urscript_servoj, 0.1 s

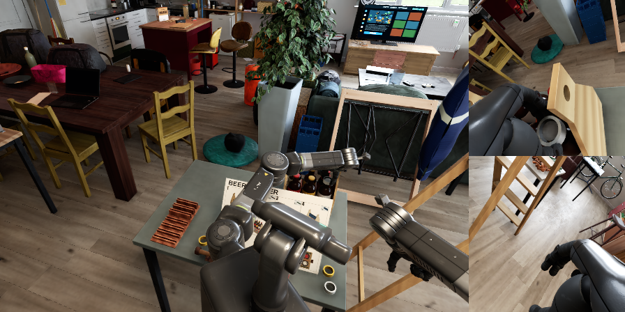R joints 125 14 -100 105 88 -99 118, 432 -29 321, 2 0 -100, 84 -54 1, 51, tips 15 14 124, 23 79 125, 6 80 125, -10 40 66, -22 39 59. L joints 98 38 -102 54 62 -87 96, 631 449 193, 5 -2 -100, -20 -98 1, 35, tips 15 -22 124, 24 -72 125, 6 -72 125, -10 -43 56, -22 -42 51. Torso joints 314. Base. Camera -173 -194 993, 37 72 -59, 89 -45 1
servoj([2.1877, 0.2522, -1.7517, 1.8300, 1.5380, -1.7245, 2.0611]) # right
rq_move(121) # right
set_thumb([0.015, 0.014, 0.124]) # right
set_index([0.023, 0.079, 0.125]) # right
set_middle([0.006, 0.080, 0.125]) # right
set_ring([-0.010, 0.040, 0.066]) # right
set_little([-0.022, 0.039, 0.059]) # right
servoj([1.7126, 0.6638, -1.7730, 0.9373, 1.0765, -1.5242, 1.6828]) # left
rq_move(162) # left
set_thumb([0.015, -0.022, 0.124]) # left
set_index([0.024, -0.072, 0.125]) # left
set_middle([0.006, -0.072, 0.125]) # left
set_ring([-0.010, -0.043, 0.056]) # left
set_little([-0.022, -0.042, 0.051]) # left
set_torso([0.314])
set_base([0.000, 0.000, 0.0000])

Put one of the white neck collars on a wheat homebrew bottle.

set_ring([-0.010, 0.041, 0.066]) # right
set_little([-0.021, 0.039, 0.059]) # right
servoj([1.6906, 0.6655, -1.7860, 0.9416, 1.0773, -1.4997, 1.7033]) # left
rq_move(201) # left
set_thumb([0.016, -0.034, 0.122]) # left
set_index([0.023, -0.066, 0.124]) # left
set_middle([0.006, -0.067, 0.123]) # left
set_ring([-0.010, -0.042, 0.056]) # left
set_little([-0.021, -0.041, 0.051]) # left
set_base([0.000, 0.000, 0.0001])
